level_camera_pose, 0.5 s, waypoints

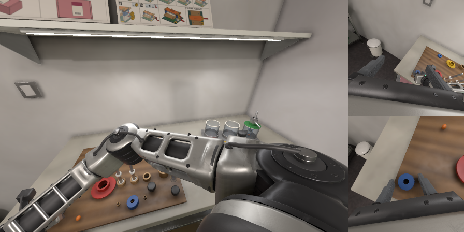R -419 484 172, -44 77 46, 72 0 69, 62. L -470 202 2, -49 54 68, 81 -1 59, 110. Base. Head -48 29. Camera 1370, 0 48 88, 100 0 0
R395621293456577546572500569062 L383550250451554568581499559110 B500500500 E500500

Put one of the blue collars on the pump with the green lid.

R395619293456577546572500569030
